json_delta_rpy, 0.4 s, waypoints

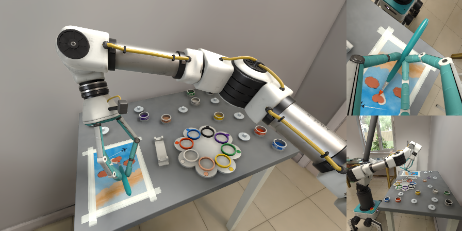R 512 199 62, -50 -4 -87, -10 99 1, 6, tips 0 -13 198, 4 6 197, -5 6 197. Base. Camera 244 174 441, 72 -31 -62, -39 -92 1

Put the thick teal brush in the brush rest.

{"arm": {"position": {"x": -2.1, "y": 10.5, "z": 0.2}, "grip": 0.00, "thumb": {"thumb_x": 0.0, "thumb_y": 14.9, "thumb_z": -4.9}, "index": {"index_x": -11.4, "index_y": -9.8, "index_z": -6.3}, "middle": {"middle_x": 12.8, "middle_y": -10.1, "middle_z": -6.2}}, "base": {"forward": 0.0, "left": 0.1, "turn_left": 0.0}}
